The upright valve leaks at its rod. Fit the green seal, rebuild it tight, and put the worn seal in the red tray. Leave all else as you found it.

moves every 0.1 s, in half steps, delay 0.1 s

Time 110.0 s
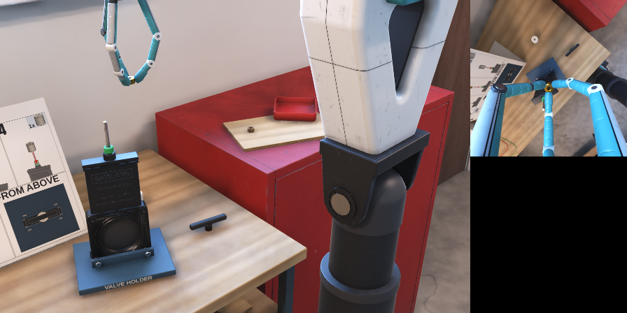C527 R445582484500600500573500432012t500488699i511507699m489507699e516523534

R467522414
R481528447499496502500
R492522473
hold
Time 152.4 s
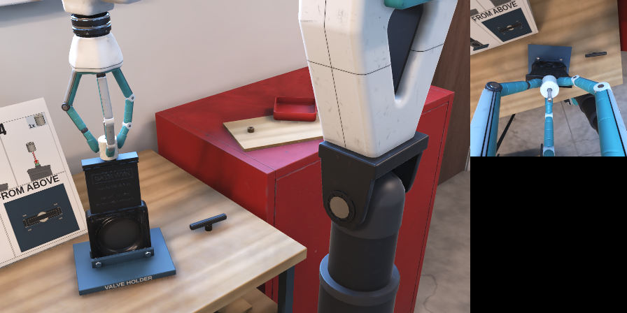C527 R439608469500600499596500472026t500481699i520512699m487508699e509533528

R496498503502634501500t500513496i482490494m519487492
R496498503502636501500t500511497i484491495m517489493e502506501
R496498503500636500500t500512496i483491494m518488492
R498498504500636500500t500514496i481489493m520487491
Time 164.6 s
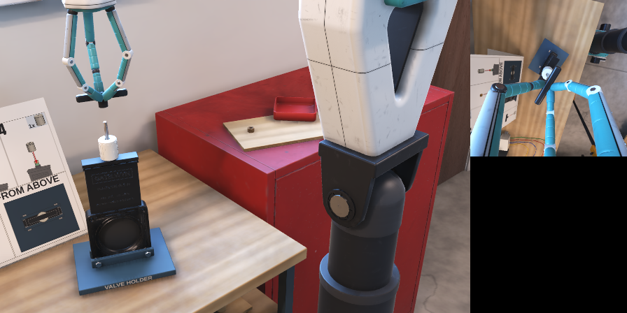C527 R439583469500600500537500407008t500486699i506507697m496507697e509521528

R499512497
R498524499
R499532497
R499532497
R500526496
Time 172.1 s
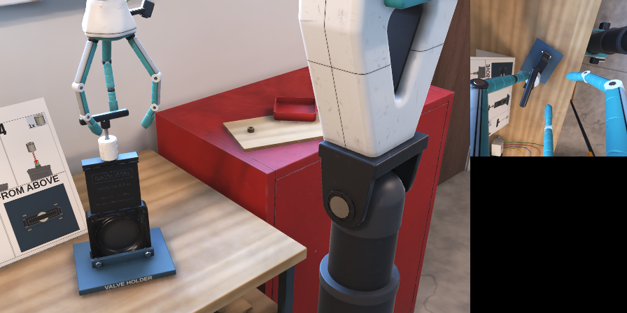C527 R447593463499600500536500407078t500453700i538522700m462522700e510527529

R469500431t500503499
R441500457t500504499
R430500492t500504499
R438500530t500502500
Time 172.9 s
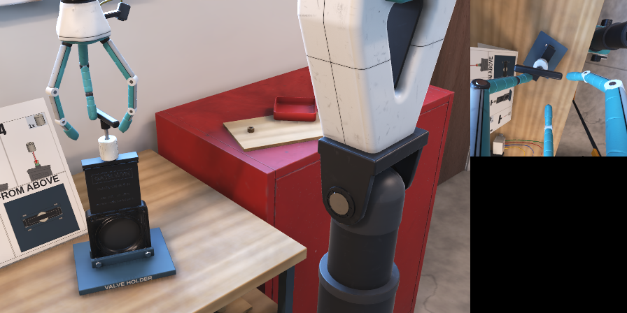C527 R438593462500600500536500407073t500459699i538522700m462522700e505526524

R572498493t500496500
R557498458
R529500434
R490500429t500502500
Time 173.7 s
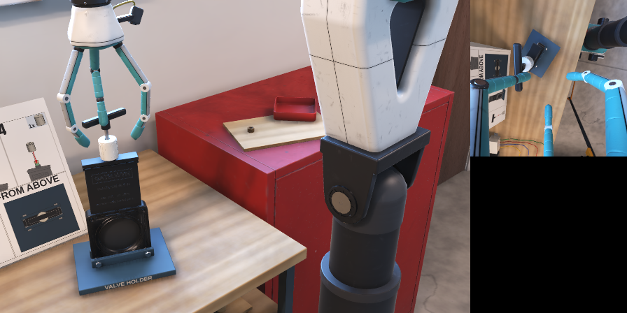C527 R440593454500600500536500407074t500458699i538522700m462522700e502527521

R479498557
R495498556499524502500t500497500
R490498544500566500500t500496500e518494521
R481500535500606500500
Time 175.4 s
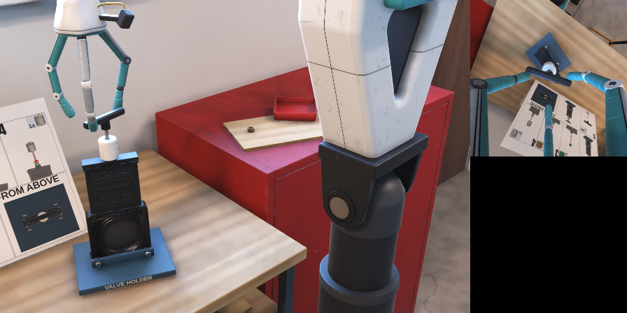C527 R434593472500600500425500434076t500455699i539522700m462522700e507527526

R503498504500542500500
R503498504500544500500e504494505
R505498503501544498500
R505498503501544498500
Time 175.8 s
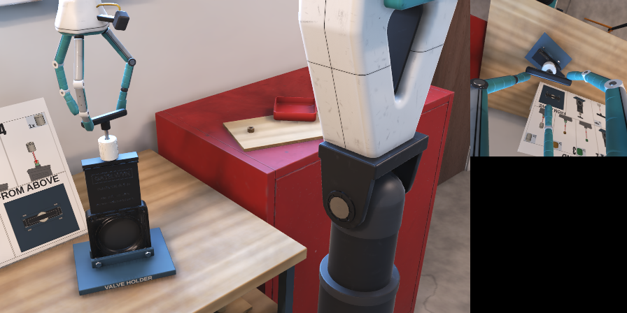C527 R434593473500600500411500454077t500455699i540522700m462522700e508526527

R505498503500544500500
R506498501500544500500t500501501i498500499
R506498501500546500500i497501499
R506498501500546500500i496501499
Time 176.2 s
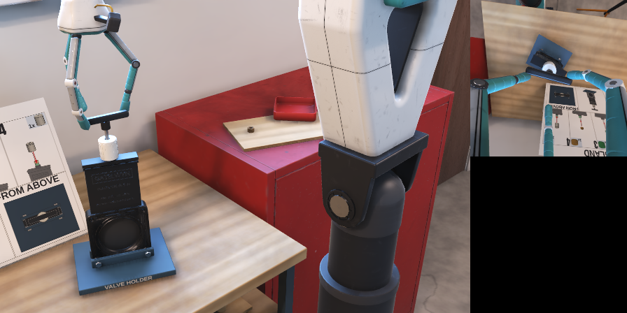C527 R435593474500600500403500474077t500456699i541522700m462522700e509526528

R505498498500544500500
R504498497500532500500i495501500
Rt500499500i494501500
hold
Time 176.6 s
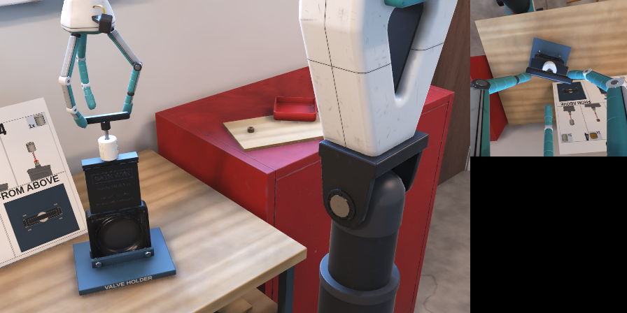C527 R436593475500600500400500498078t500457700i544521700m462522700e510527529

Rt500498499i489502499
Ri488502499
Rt500497500i487502499
R498496490500496500500t500506500i496504500m505497500
R495494488500480500500t500511500i498503500m510494500
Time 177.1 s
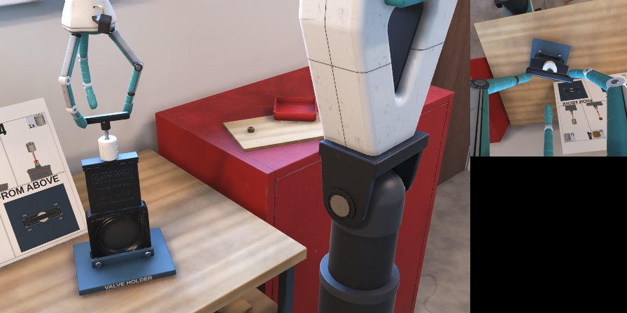C527 R436593475500600500400500498078t500457699i544521700m462522700e510527529

R492488489500468500500t500512500m511494500
R491476491500464500500t500512500m511494500
R495458497500470500500t500512500m511494500
R502438501t500502500i495497500m503498499
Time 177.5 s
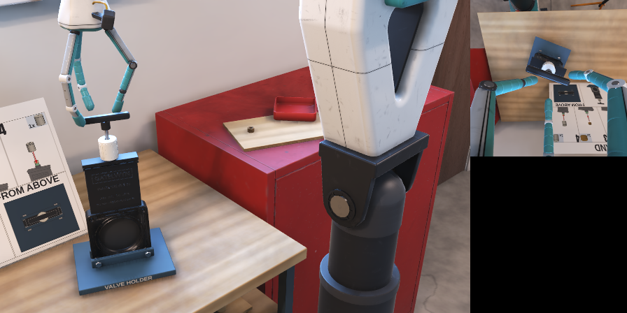C527 R435590474500600500402500480054t500474699i542524700m477513700e509525528

R512434511502494501500t500506498i486492498m509495497
R524444527502504501500t500504500i497498500m504498500
R540466549501510498500t500503501i497498501m502499501e546480541
R555486570501516498500t500501501i495497501e565490553
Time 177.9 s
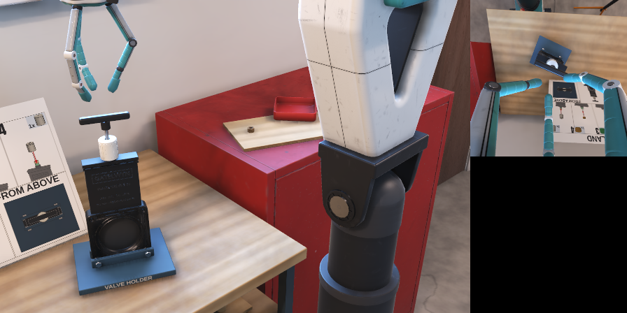C527 R438581478500600500402500479041t500479699i535520699m483510699e512521531

R569500591500520500500i490494500e585498566
R585512609500524500500i489494500
R594516621500526500500i489494500
R598526625501528498500t500504499i497498499m505497499
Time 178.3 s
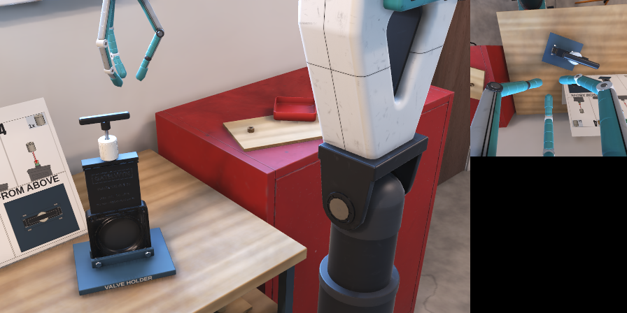C527 R451582495499600500400499491031t500480699i522513700m483510699e529521543

R598536625501530498500t500509497i493496497m511493496
R598548623501530498500t500499500i499500500m499500500
R595558619501530498500i498499501
R593566618501530498500e636536534
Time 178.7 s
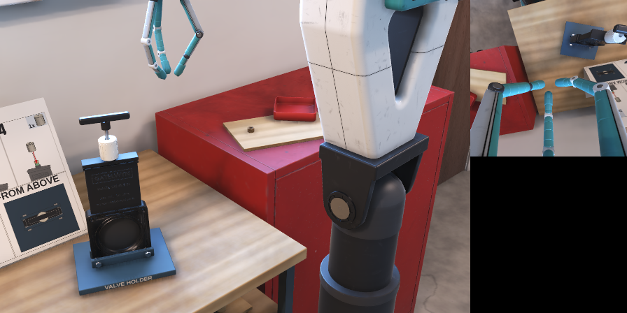C527 R467590515499600500400499508025t500481699i518511699m485508699e551527552

R592572615501530498500e630534524
R591576614501530498500e627534516
R589580614500528500500e622532509
R589582614500528500500
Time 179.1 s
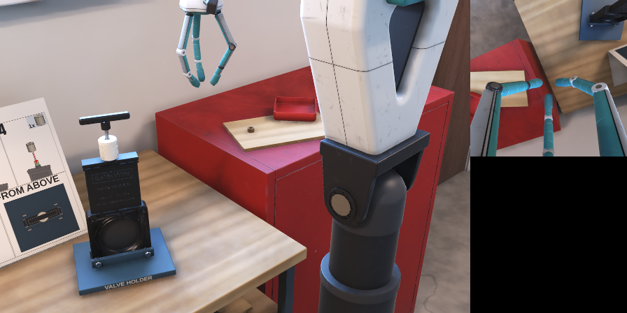C527 R482602534500600500403500525027t500480699i517510699m483510699e571532555

R589580614500528500500
R589580614503530499500
R584588606503530499500
R573596592503530499500
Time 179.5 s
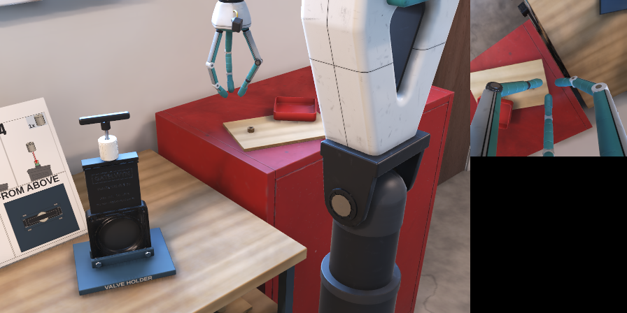C527 R495614551500600499408500538027t500480699i517510699m483510699e584536554

R554598568502526501500
R535592541502522501500e527526492
R516570520
R506540506503508499500
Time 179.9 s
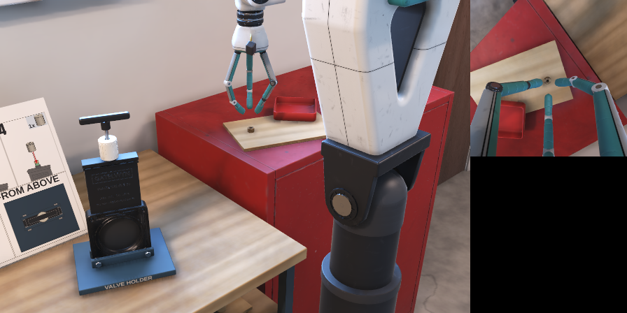C527 R504631562500600500415500552027t500480699i517510699m483510699e594542552

hold
hold
hold
hold
hold
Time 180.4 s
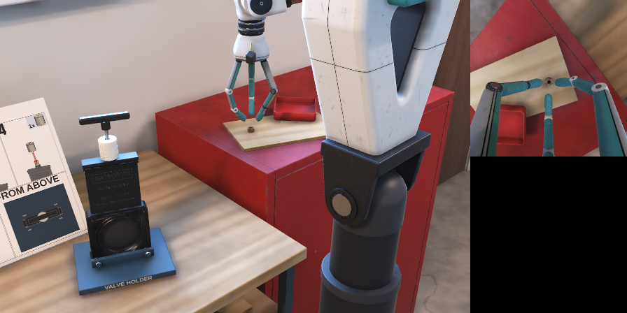C527 R504633563500600500415500553027t500480699i517510699m483510699e593542552

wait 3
R499512497
R500528500
R500538500
R500536500
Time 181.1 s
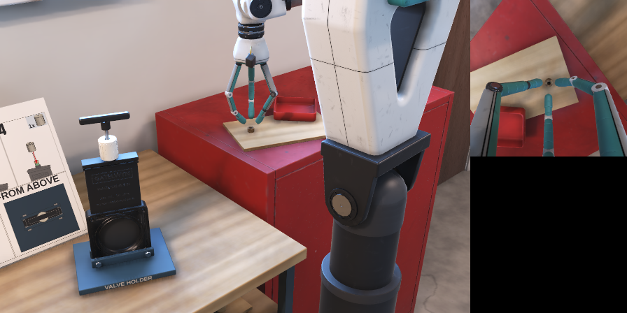C527 R504636563500600500415500553027t500480699i517510699m483510699e593543552

R499528497
R500522496
R500514496
hold
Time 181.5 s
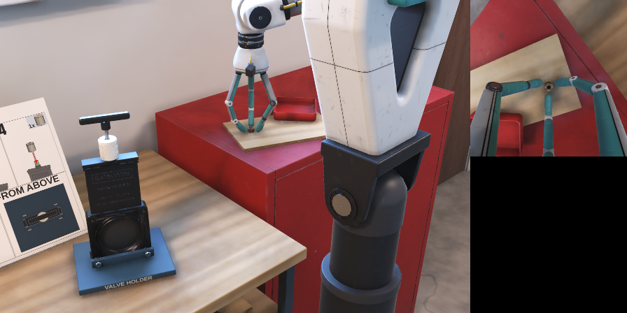C527 R504641563500600500415500553027t500480699i517510699m483510699e592546552

hold
R501498498
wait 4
R501498498
hold
hold
Rt500504500i496498500m504498500
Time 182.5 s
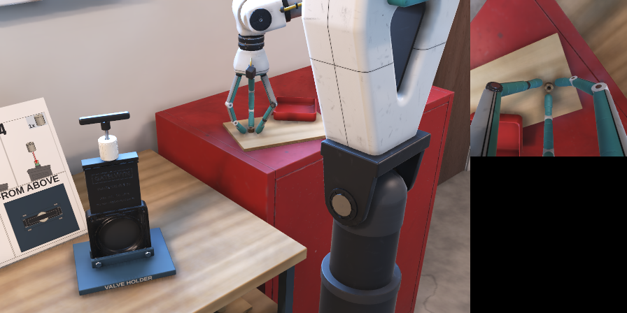C527 R504642563500600500415500553027t500480699i517510699m483510699e592546552

hold
Rt500504500i496498500m504498500
Rt500504500i496498500m504498500
Rt500504500i496498500
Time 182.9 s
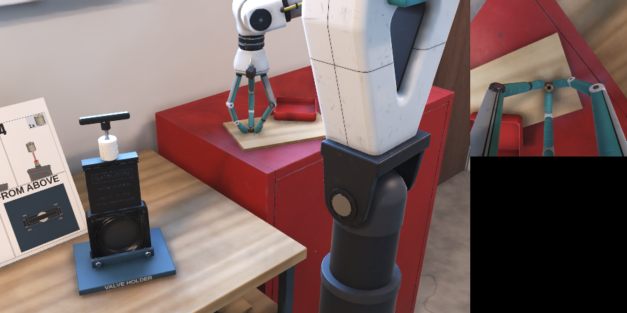C527 R504642563500600500415500553017t500485699i514508699m487507699e592546552

Rt500504500i496498500m504498500
Rt500501499i498499499m502499499
Rt500505498i493496497m508496497
Rt500509497i488493495m512493495
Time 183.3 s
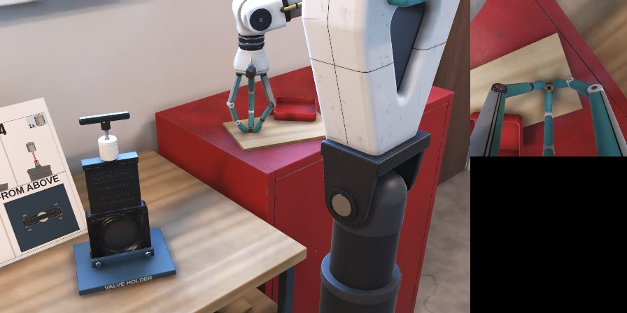C527 R504642563500600500415500553013t500487699i512507699m489506699e592546552

Rt500510497i487492495m513492495
hold
hold
R499488497
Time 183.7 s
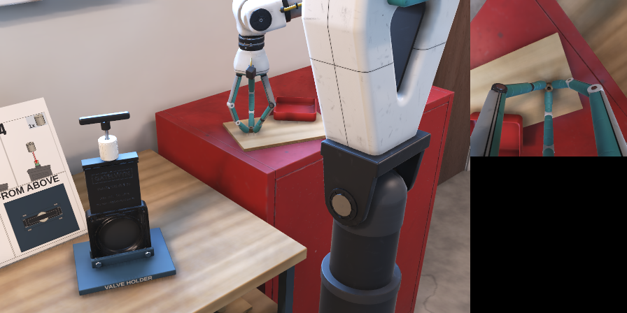C527 R504642563500600500415500553011t500488699i511507699m490506699e592546552

R499468497500502500500
R501446498500504500500
R503426499500508500500
R511424506500510500500
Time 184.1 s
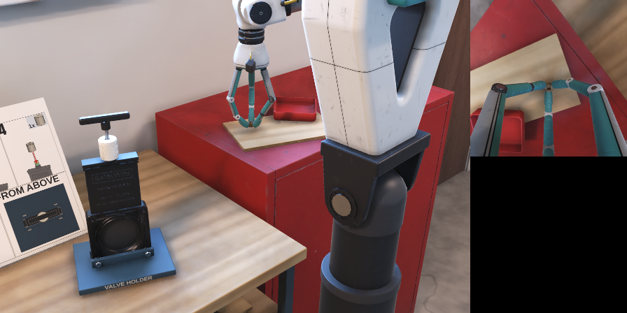C527 R504635563500600500416500555011t500488699i511507699m490506699e593544552

R523434517500512500500
R541454533498514499500
R558472549498514499500e552476492
R576486566500516500500e561478487
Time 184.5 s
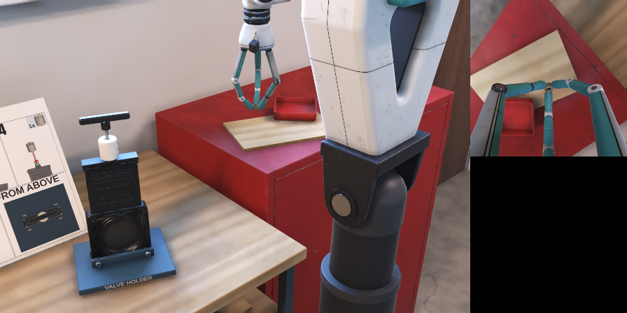C527 R508627567500600500420500560011t500488699i511507699m490506699e597541552

R594494582500516500500e570478483
R604500590500518500500
R604502590500518500500
R589512575501518498500
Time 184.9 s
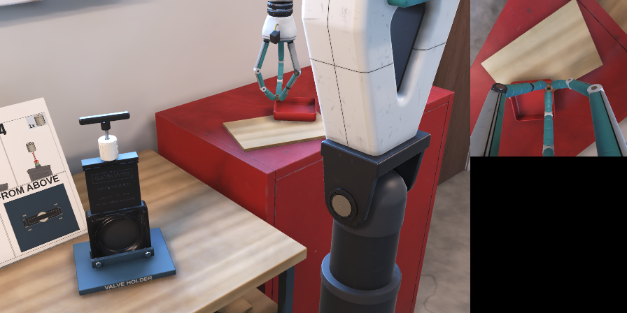C527 R523627580500600500426500567011t500488699i511507699m490506699e607537549

R565526553501516498500
R540530531501512498500
hold
hold
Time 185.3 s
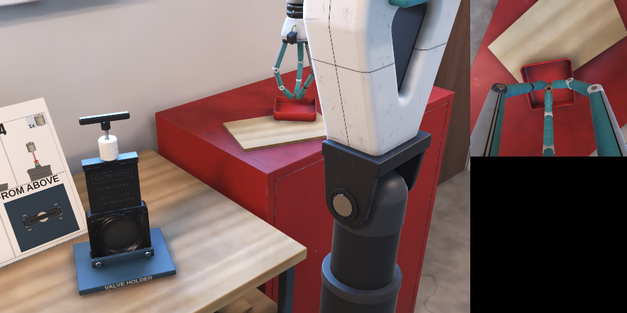C527 R534631589500600499432501573011t500488699i511507699m490506699e613537547

R501500498
R499498497502500501500
hold
hold
R494506490
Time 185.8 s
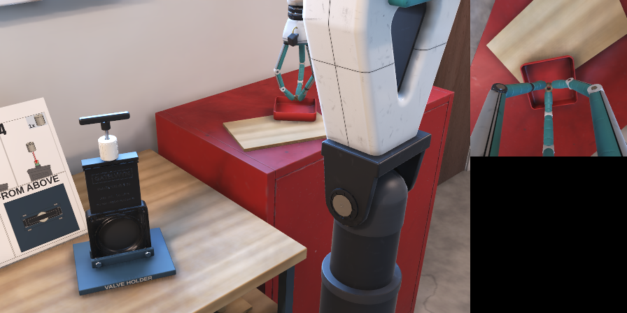C527 R534632589500600500432500573011t500488699i511507699m490506699e613537547

R489516487m513494495
R487528486
R491534491
R497534494
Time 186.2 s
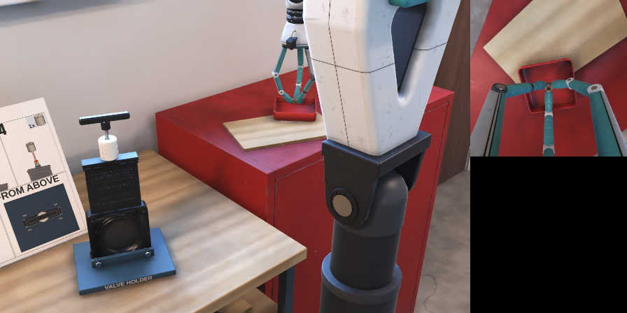C527 R533634588500600500432500573011t500488699i511506699m490506699e612538547

R500530496
R502522496
R501516498
R499510497
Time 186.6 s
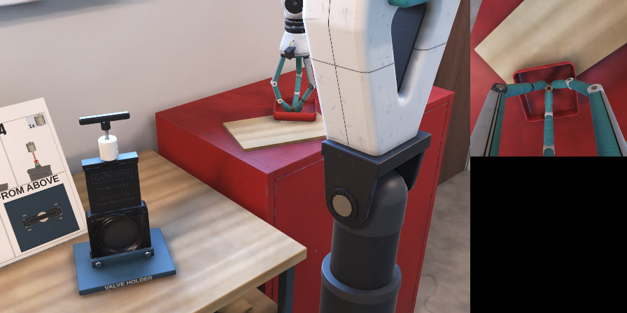C527 R533639588500600500432500573011t500488699i511506699m490506699e611540547

hold
R500500496
hold
hold
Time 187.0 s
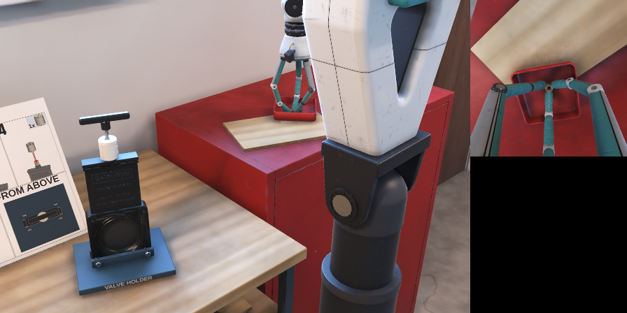C527 R533641588500600500432500573011t500488699i511506699m490506699e611541547

Rm512492495
Rt500506498i491494497m509494497
Rt500502499i497498499m503498499
Rt500499500i501500500m500501500
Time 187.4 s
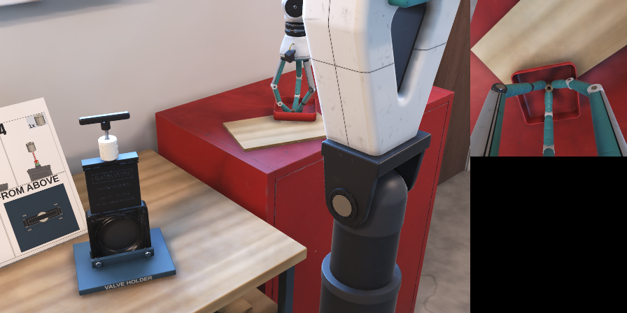C527 R533641588500600500432500573011t500488699i511506699m490506699e611541547

Rt500499500i501501500m499501500
Rt500499500i501501500m498501500
Rt500498500i502501500m498501500
Rt500494500i505503500m494504500
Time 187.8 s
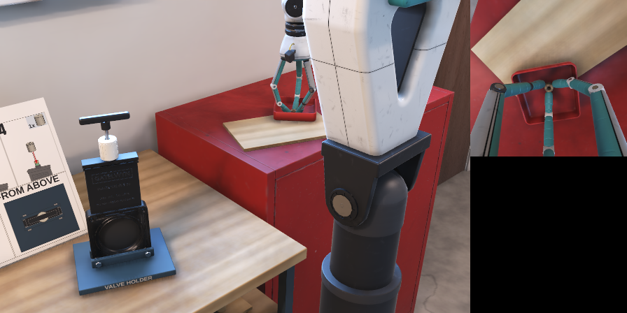C527 R533641588500600500432500573016t500486699i513507699m488507699e611541547

Rt500494500i507504500m493504500
Ri507504500m492504500
Rt500498501i505503501m494503501
R499494497i503502501
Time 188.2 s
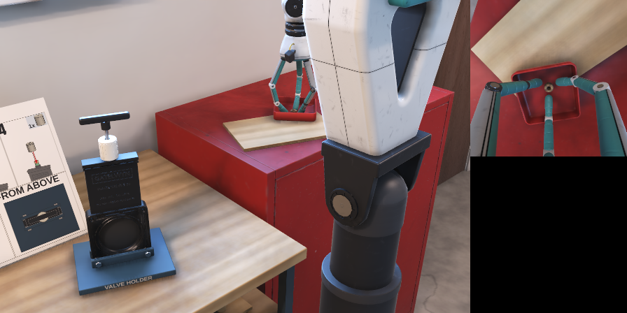C527 R533641588500600500432500573031t500480699i520511699m480511699e611541547

R499478497t500500501i500501500m499500500
R499458497t500505498i493496498m507496498
R501438494t500499500i497498500m503498500
R503428490t500498500e518472496
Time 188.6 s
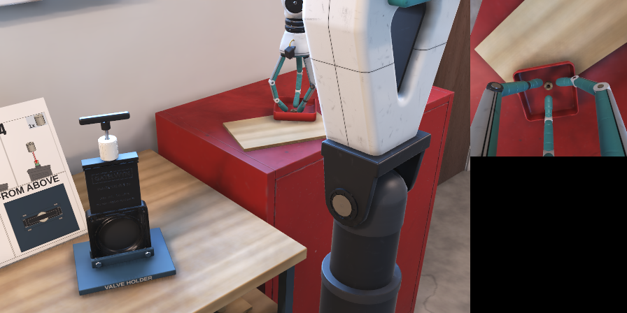C527 R533638588500600500432500573026t500482699i517510698m482510698e612540547

R504424484i502501501
R508424477
R510418469
R513416464
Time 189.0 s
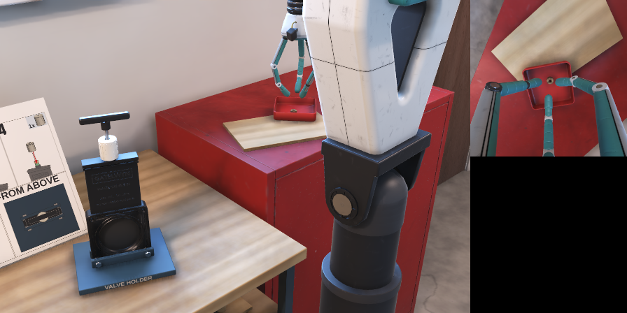C527 R533626586500600500432500573029t500479699i518511699m482511699e615536546

R512422461
R511434467
R506456476
hold
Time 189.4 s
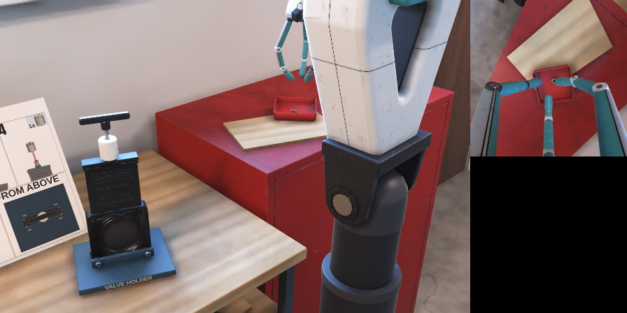C527 R535613580500600501432500573030t500479699i518511699m482511699e620532544

hold
hold
hold
hold
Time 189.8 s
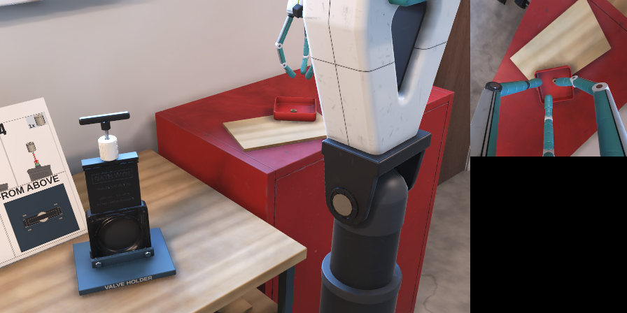C527 R535612579500600500432500573030t500479699i518511699m482511699e620532544

hold
hold
hold
hold
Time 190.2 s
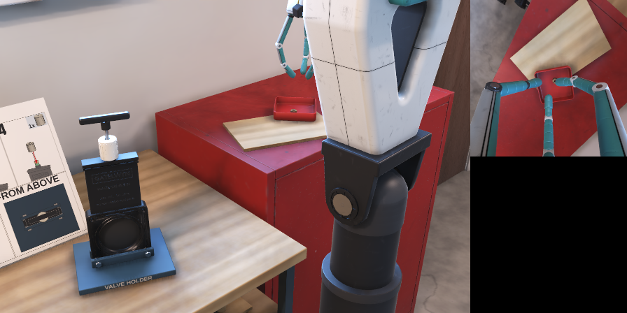C527 R535612579500600500432500573030t500479699i518511699m482511699e620532544

hold
hold
hold
hold
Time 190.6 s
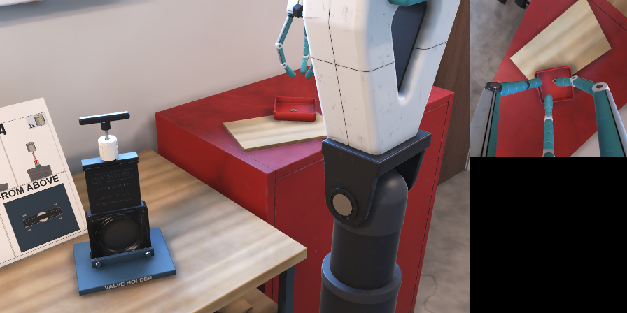C527 R535612579500600500432500573030t500479699i518511699m482511699e620532544

done
